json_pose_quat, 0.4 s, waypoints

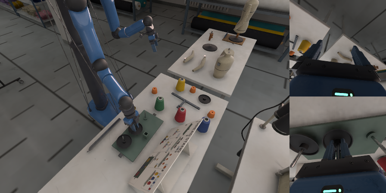R 432 -551 42, 19 -8 -98, 40 92 0, 21. L 477 148 225, 31 0 -95, 0 100 0, 94. Base. Camera 585 -1036 884, -12 67 -74, 99 16 -1
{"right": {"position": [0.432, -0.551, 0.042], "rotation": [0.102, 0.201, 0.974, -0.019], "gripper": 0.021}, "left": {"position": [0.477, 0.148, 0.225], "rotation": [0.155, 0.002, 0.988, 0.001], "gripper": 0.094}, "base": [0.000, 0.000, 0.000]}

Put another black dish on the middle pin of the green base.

{"right": {"position": [0.434, -0.552, 0.041], "rotation": [0.103, 0.201, 0.974, -0.019], "gripper": 0.040}, "left": {"position": [0.478, 0.147, 0.225], "rotation": [0.154, 0.002, 0.988, 0.002]}}
